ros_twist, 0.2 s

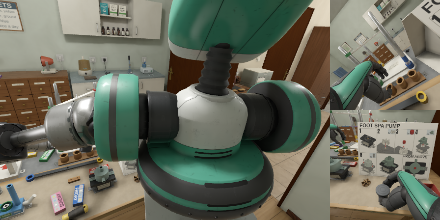R 295 20 97, -7 57 -82, 99 12 0, 20, tips 15 27 124, 24 62 125, 6 63 125, -10 42 56, -22 42 51. L 471 427 158, 39 16 -90, -85 -31 -43, 36, tips 15 -21 124, 23 -73 126, 6 -73 126, -10 -40 66, -21 -39 60. Base. Camera -332 172 772, 88 -18 -44, -16 -98 8

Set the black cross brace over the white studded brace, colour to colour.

right_twist: {linear: {x: 0.000, y: 0.000, z: 0.000}, angular: {x: 0.00, y: 0.00, z: 0.00}}
right_gripper: {position: 0.006}
right_thumb: {thumb_x: 0.000, thumb_y: 0.000, thumb_z: 0.000}
right_index: {index_x: 0.000, index_y: 0.000, index_z: 0.000}
right_middle: {middle_x: 0.000, middle_y: 0.000, middle_z: 0.000}
right_ring: {ring_x: 0.000, ring_y: 0.000, ring_z: 0.000}
right_little: {little_x: 0.000, little_y: 0.000, little_z: 0.000}
left_twist: {linear: {x: -0.031, y: 0.187, z: -0.139}, angular: {x: -0.12, y: 0.66, z: -0.11}}
left_gripper: {position: 0.038}
left_thumb: {thumb_x: 0.000, thumb_y: -0.001, thumb_z: 0.005}
left_index: {index_x: 0.000, index_y: 0.000, index_z: 0.000}
left_middle: {middle_x: 0.000, middle_y: 0.000, middle_z: 0.000}
left_ring: {ring_x: 0.000, ring_y: 0.000, ring_z: 0.000}
left_little: {little_x: 0.000, little_y: 0.000, little_z: 0.000}
cmd_vel: {linear: {x: 0.000, y: 0.000}, angular: {z: 0.00}}
